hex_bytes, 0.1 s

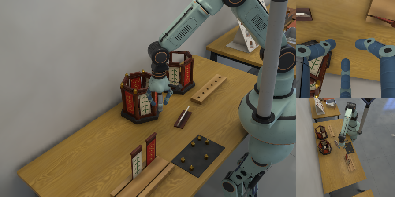R 15 821 1079, 0 100 0, -84 0 -54, 40, tips 0 -28 147, 24 14 146, -24 14 147. Base. Camera 1069, -3 59 81, 100 4 0

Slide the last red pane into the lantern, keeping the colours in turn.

8CE8E98207FA7F986FB79800800800800800800800800800800800800
